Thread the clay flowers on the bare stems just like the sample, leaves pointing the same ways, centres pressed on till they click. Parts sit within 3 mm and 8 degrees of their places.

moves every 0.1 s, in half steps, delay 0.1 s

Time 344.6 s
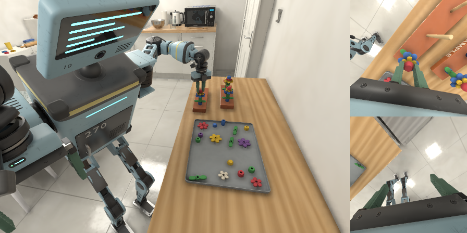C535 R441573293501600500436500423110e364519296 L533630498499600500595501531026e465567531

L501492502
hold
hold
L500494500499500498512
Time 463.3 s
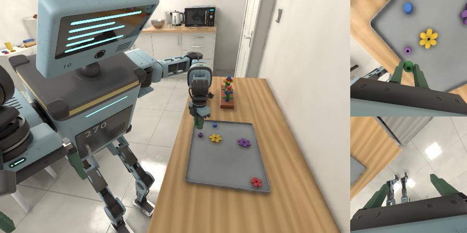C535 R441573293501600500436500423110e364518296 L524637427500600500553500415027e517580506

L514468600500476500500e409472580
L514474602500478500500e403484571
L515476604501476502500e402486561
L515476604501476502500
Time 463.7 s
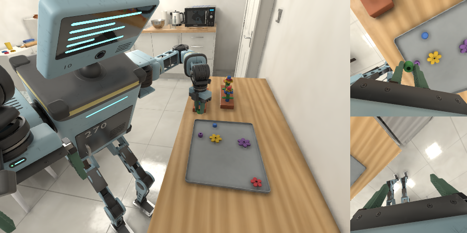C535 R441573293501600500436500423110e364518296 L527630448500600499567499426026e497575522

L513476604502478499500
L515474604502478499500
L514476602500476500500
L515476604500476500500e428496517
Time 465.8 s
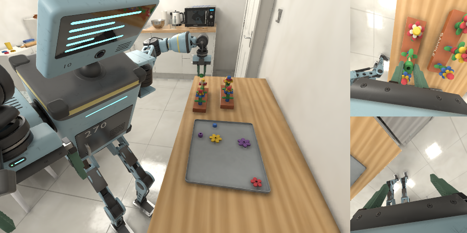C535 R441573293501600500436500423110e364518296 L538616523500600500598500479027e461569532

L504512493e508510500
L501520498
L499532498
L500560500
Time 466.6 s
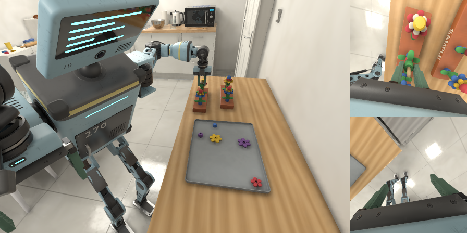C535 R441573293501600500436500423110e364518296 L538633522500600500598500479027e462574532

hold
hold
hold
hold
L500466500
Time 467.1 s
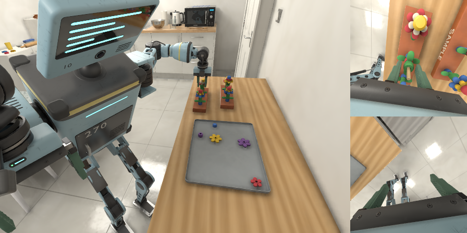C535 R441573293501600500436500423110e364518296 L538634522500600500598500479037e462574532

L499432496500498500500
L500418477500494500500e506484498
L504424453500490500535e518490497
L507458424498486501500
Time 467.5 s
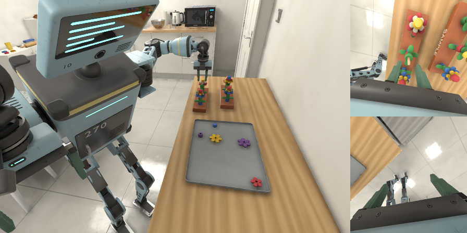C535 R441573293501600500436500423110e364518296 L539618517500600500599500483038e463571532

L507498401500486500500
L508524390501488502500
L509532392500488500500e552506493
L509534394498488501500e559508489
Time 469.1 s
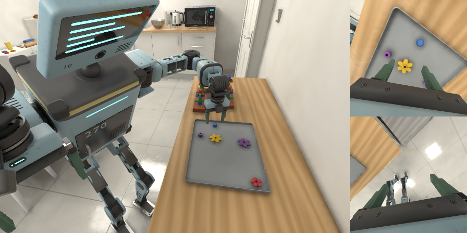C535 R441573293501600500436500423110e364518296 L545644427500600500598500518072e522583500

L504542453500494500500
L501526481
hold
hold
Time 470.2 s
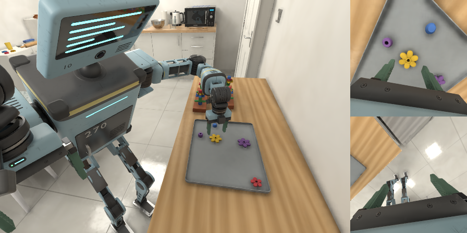C535 R441573293501600500436500423110e364518296 L546650421500600500598500520072e526586495

hold
L498532501
L498560499
L499556498
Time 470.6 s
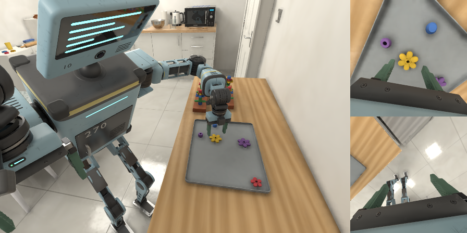C535 R441573293501600500436500423110e364518296 L546656421500600501598500520072e526588494

L502532499e502498499
L500514500e501496502
hold
hold
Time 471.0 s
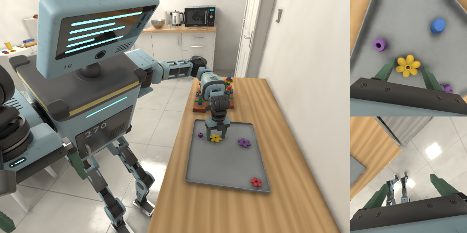C535 R441573293501600500436500423110e364518296 L546660421500600500598500520072e527589494

L500500500500498500483
hold
hold
L500500500500500500495
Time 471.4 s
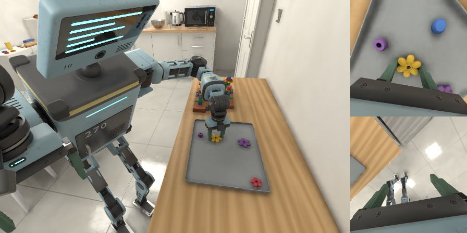C535 R441573293501600500436500423110e364518296 L546660421500600500598500521057e527589494

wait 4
L501468502500502500508
L499436504500506500500
L498414517500508500500
L495410535500512500500
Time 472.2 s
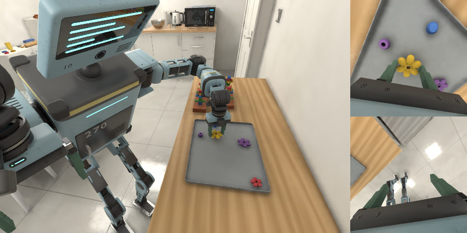C535 R441573293501600500436500423110e364518296 L546649423500600500598500517057e525585496

L494418557500512500500
L491434577501512502500
L490454589501510502500
L490466598500510500500
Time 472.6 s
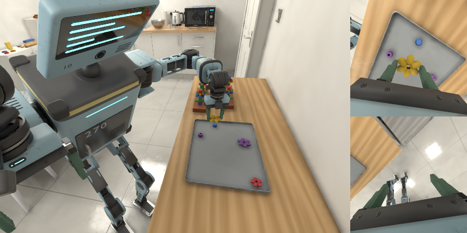C535 R441573293501600500436500423110e364518296 L544634440500600500600500508057e515579509

L490472602500510500500
L490474602500510500500e416482559
L490474602500510500500
L490474602500508500500
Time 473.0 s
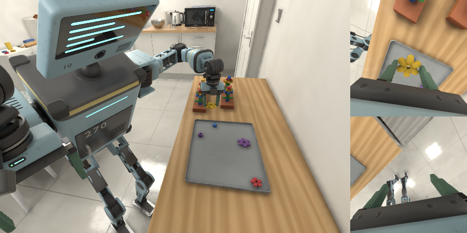C535 R441573293501600500436500423110e364518296 L542628462500600499600500500057e497575522

L488474603502508501500
L490474602502510499500
L489474600500510500500e424496524
L490474602500510500500e430500518
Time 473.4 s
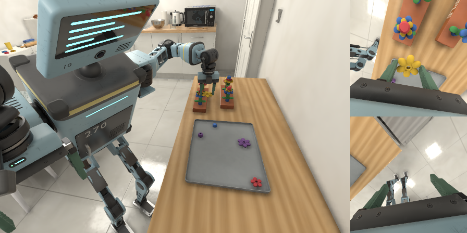C535 R441573293501600500436500423110e364518296 L539622484500600499600500494057e479572529

L490474602500510500500e439498512
L492474601502510499500e443498511
L490474602502508499500
L491476600502508499500
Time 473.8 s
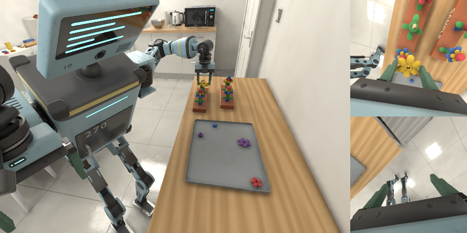C535 R441573293501600500436500423110e363518296 L537617506500600499599500487057e466572532

L490478602500510500500
L490482598500510500500
L492496579502508499500e482504501
L495508553502508499500
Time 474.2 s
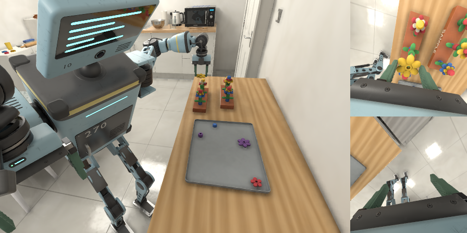C535 R441573293501600500436500423110e364518296 L535614523500600499598500481057e460571532

L497508528
hold
hold
hold
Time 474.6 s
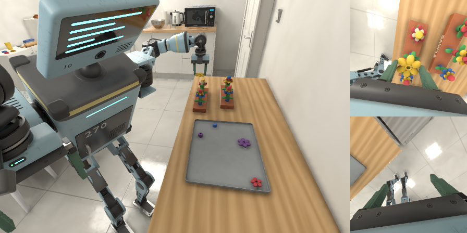C535 R441573293501600500436500423110e364518296 L535615527500600500598500479057e459571532

hold
hold
L501500498
hold
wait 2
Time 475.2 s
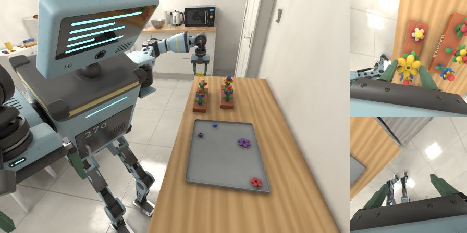C535 R441573293501600500436500423110e364518296 L535615527500600500598500479057e459571532

L510506485500500500509
L518514473
L516518475
L511518487500498500500
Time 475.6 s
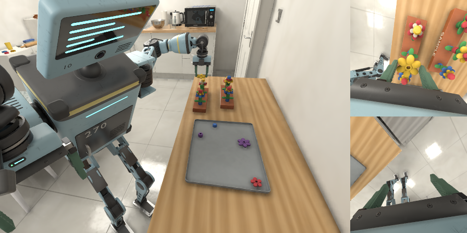C535 R441573293501600500436500423110e364518296 L538618522500600500598500479057e462571532

L505522495
L499530498
L500542500e496514501
L500550500e501520502
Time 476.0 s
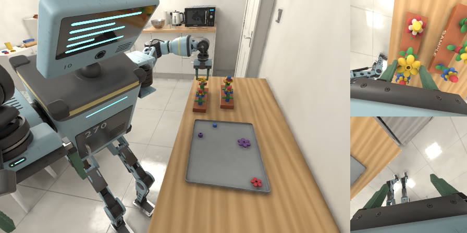C535 R441573293501600500436500423110e364519296 L538624522500600500598500480057e462573532

L500538500
L500520500500500500510
hold
L500502500
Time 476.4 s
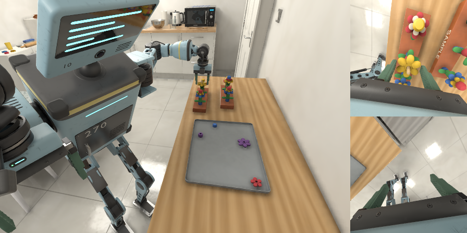C535 R441573293501600500436500423110e364518296 L538629522500600500598500480067e462575533

hold
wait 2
L501468496
L502440485500500500488
L509450448500502500500
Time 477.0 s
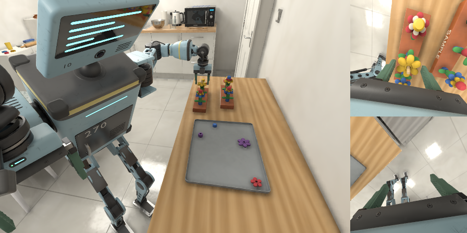C535 R441573293501600500436500423110e364518296 L539625521500600500598500480067e463573532

L518480411e540502496
L523502393500502500500
L525512392500502500500
L523516393
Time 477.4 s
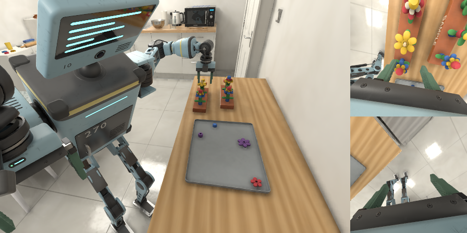C535 R441573293501600500436500423110e364518296 L542622503500600500598500479055e473573531

L521516391498502501500e574508481
L523516391498504501500e575510478
L523516391e583510470
L523516393500502500500e584512466
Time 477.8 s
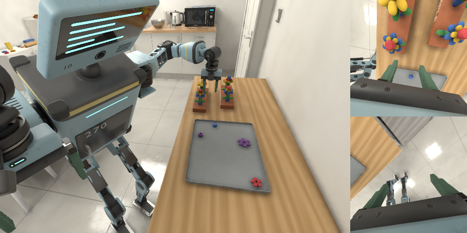C535 R441573293501600500436500423110e364518297 L548625477500600500597500477055e489574526

L522518395
L523518393500502500500
L523516393
L523516393500502500500
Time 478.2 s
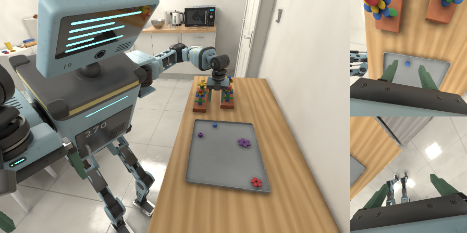C535 R441573293501600500436500423110e364518296 L552629456500600500597501476055e507577515

L522516393499502498500
L522516393498502499500
L524516394498502501500
L524516394500504500500
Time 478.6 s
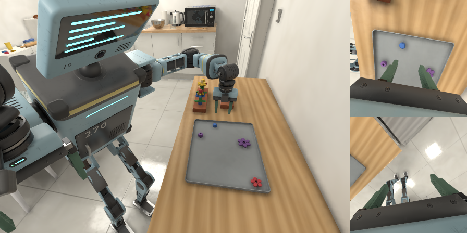C535 R441573293501600500436500423110e364518296 L557632433500600500597500474055e523581499

L523516391
L522516393e549512411
L522518393499502498500
L523516393
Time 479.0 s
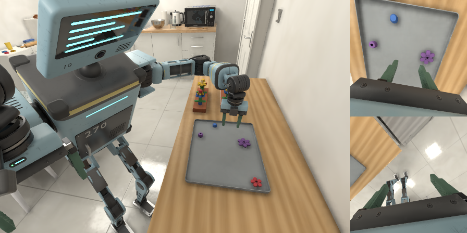C535 R441573293501600500436500423110e364519296 L562636407500600500596500473055e534585479

L522516393498502501500
L523516393498502501500
L524516394
L523516393499502498500
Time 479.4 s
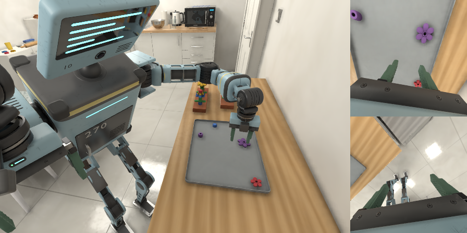C535 R441573293501600500436500423110e364518297 L566640387499600500596501471055e539587456

L523518393499504498500
L523522393
L521526399
L516532426499502498500
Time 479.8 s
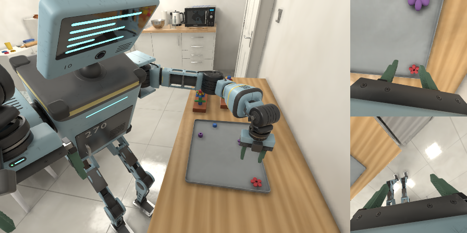C535 R441573293501600500436500423110e364518296 L571644364500600500595500470055e537589431

L513536453
L507524480
hold
hold
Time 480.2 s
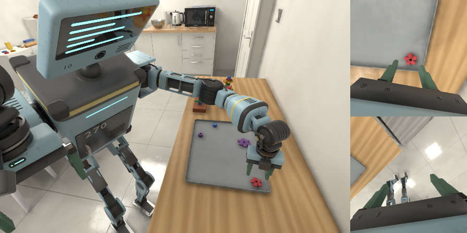C535 R441573293501600500436500423110e364519296 L573650355500600500595500469055e535591422

L501500502
hold
hold
L501534502
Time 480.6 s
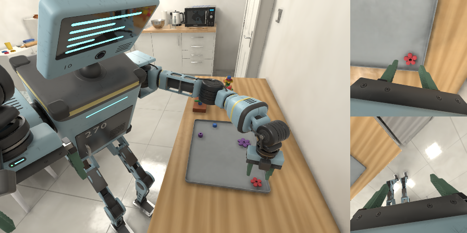C535 R441573293501600500436500423110e364519296 L573650355500600500595500469055e535591423

L501562504
L501560502
L502532499
L500514500
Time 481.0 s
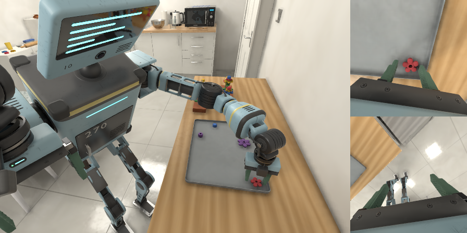C535 R441573293501600500436500423110e364519296 L573660356500600500595500469055e534596421

hold
L500500500
L500500500501500502483
hold
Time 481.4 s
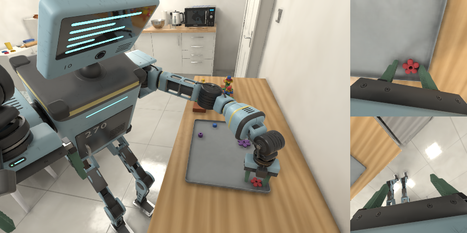C535 R441573293501600500436500423110e364519296 L573661356500600500595500469045e533596421

L500498500500500500500
L500498500500500500495
hold
hold
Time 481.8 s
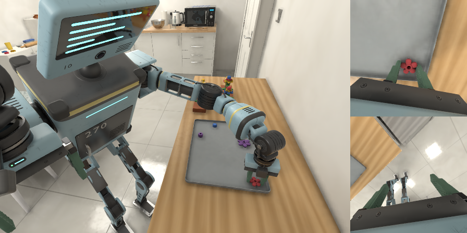C535 R441573293501600500436500423110e364519296 L573661356500600500595500469040e533596421

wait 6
L495472514500498500508
L492446531500496500500
L488442563500494500500
L480458590500492500500
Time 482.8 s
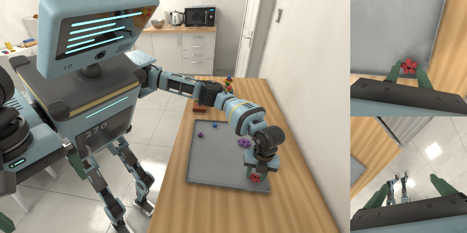C535 R441573293501600500436500423110e364519296 L572653360500600500596500471041e537593431

L478468605500492500500
L477474607501492502500
L475474608501492502500e498478616
L475474608501492502500e489478615
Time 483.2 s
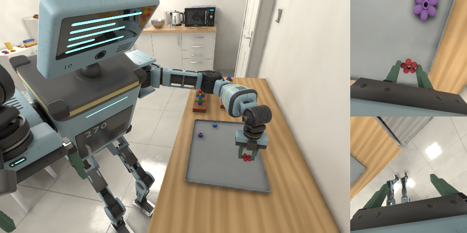C535 R441573293501600500436500423110e364519296 L567646382501600500597499477041e539590457

L477476607501494502500
L475478610501494502500
L477476607501492502500
L477476607501492502500
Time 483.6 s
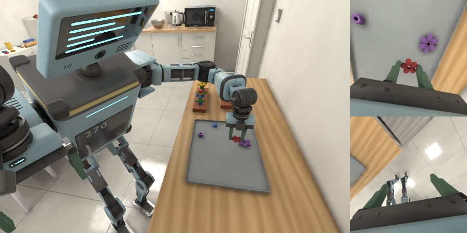C535 R441573293501600500436500423110e364518296 L562641405500600499598499481041e534586480

L477476607502492499500
L477476607502492499500
L476476606501494502500
L476474606501494502500
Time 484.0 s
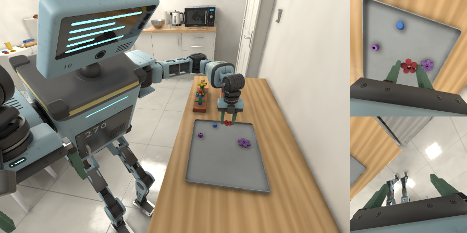C535 R441573293501600500436500423110e364518296 L557636428501600500599499487041e522582501

L476474606501492502500
L476476606500492500500
L477476607500494500500
L477476607500494500500e416486559
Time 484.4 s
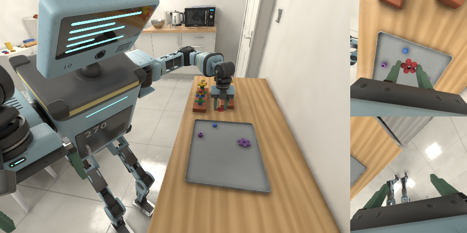C535 R441573293501600500436500423110e364518296 L552630451500600500600500492041e506576517

L477476607501492502500
L476476606500492500500
L476476606502494499500
L477474607502494499500
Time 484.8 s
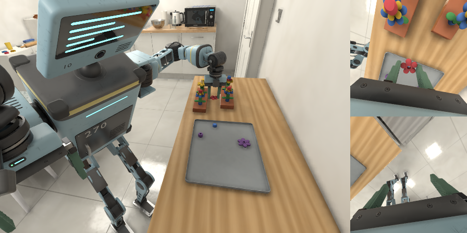C535 R441573293501600500436500423110e364518296 L547625474500600499600500498041e487573527

L477474607501492502500e424494524
L478476607501492502500e430498518
L478476605500492500500e435496513
L476476606500492500500e437496510
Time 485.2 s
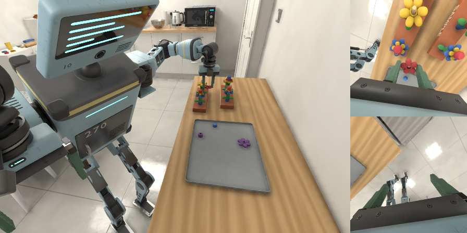C535 R441573293501600500436500423110e364519296 L542620497500600500600500503041e471572531

L474478606502494499500e448500507
L477482603502494499500
L483496585500494500500
L487510559500494500500
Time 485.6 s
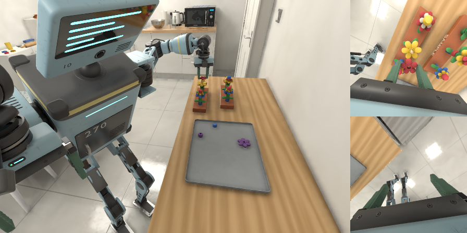C535 R441573293501600500436500423110e364518296 L537615519500600499600500508041e461572532

L493510529
hold
hold
hold
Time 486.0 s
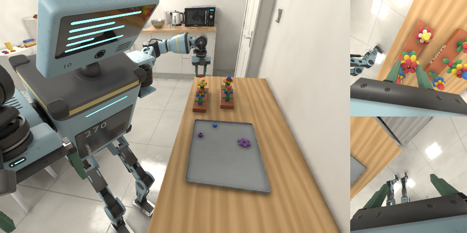C535 R441573293501600500436500423110e364518296 L536617525500600500599500510041e460572532

hold
L508504490500500500509
L512508482
L510510485
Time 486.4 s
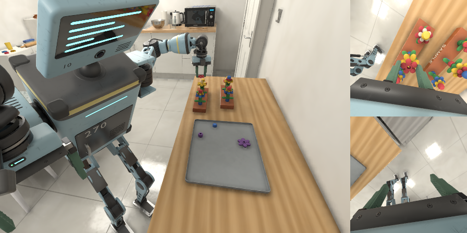C535 R441573293501600500436500423110e364518296 L537617523500600500599500510041e461572532

L506512490
L503518495
L502526499e498510501
L500530500e500512500
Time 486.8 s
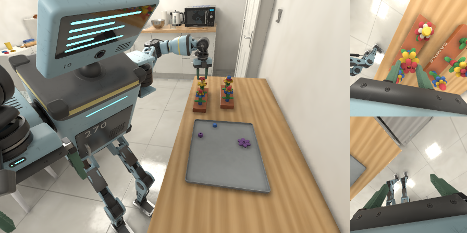C535 R441573293501600500436500423110e364518296 L538621522500600500599500510041e462572532

L500530500e498508501
L500522500e498504501
L500514500500500500510e498502501
Le500504500
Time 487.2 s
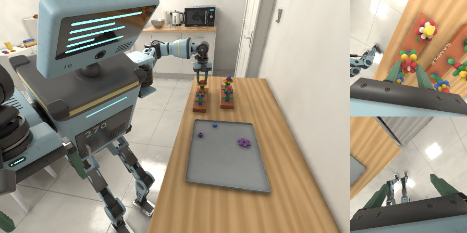C535 R441573293501600500436500423110e364518296 L538627522500600500599500510051e462574532

hold
hold
L500500500
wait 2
L501470496500498500500
